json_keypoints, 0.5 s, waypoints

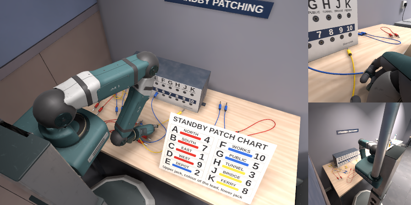R 384 -106 39, 62 26 -74, 42 -91 3, 17, tips 17 25 106, 17 69 107, 7 43 74. Base. Camera -154 -431 963, 58 30 -76, 41 -91 -5
{"arm": {"points": [310.3, -137.6, 128.0, 376.5, -89.6, 38.3, 392.1, -122.9, 39.5], "thumb": [16.8, 24.6, 106.0], "index": [17.1, 69.5, 107.3], "middle": [6.6, 43.4, 74.2]}, "base": [0.0, 0.0, 0.000]}

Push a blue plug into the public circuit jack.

{"arm": {"points": [313.5, -124.1, 122.0, 377.6, -74.3, 31.8, 394.1, -105.9, 33.2], "thumb": [16.8, 23.5, 106.0], "index": [17.1, 69.5, 108.3], "middle": [5.6, 43.4, 74.2]}, "base": [0.2, 0.0, 0.000]}
